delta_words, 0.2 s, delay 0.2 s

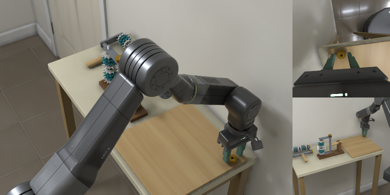R 268 1067 840, 0 100 0, -87 0 -49, 42. Camera 1102, 0 70 72, 100 0 0

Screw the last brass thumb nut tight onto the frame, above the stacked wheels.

R down 10 close 40
